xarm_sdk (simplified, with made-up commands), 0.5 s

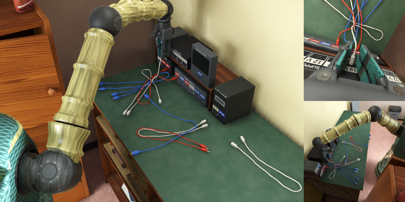R 917 -480 980, 0 1 -100, 81 58 1, 22. Base. Camera -583 -614 1862, 78 11 -62, 11 -99 -3
arm.set_servo_cartesian([917.1, -479.9, 979.8, 179.7, -0.3, 125.7])
arm.set_gripper_position(170)
base.move(0.0, 0.0, 0.0)

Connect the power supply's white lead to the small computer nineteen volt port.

arm.set_servo_cartesian([877.3, -428.8, 1009.4, 179.7, 0.5, 108.1])
arm.set_gripper_position(353)
